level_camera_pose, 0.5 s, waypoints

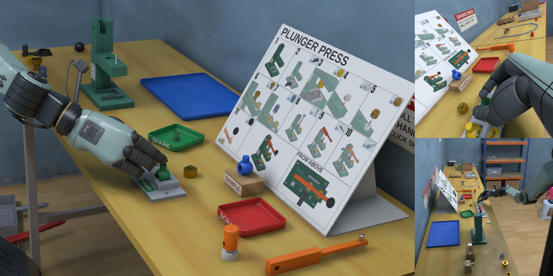R -71 563 1174, 67 59 45, 58 -3 -81, 8, tips 20 36 149, 22 73 150, 8 52 89, -13 49 80. Camera 623, 2 40 91, 100 -6 0
R482641544567559545558497419008t500500500i500500500m500500500r500500500

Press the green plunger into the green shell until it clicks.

R478632541565560546558500419013t501500500i496508501
